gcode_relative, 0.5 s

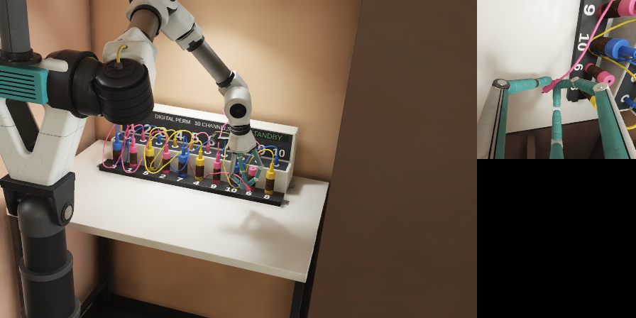R 535 -367 97, 24 -11 -97, 86 -44 26, 4, tips 0 -16 198, 3 3 196, -4 3 198. Base. Camera -886 -646 864, 88 19 -43, 25 -97 8

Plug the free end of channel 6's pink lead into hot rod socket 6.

G91 G1 X-2.0 Y-29.5 Z59.3 A25.3 B-26.7 C-20.5 S37.5
M100 (thumb) 0.0 1.2 -0.9
M100 (index) -1.5 -1.0 -1.5
M100 (middle) 1.6 -1.0 -1.5
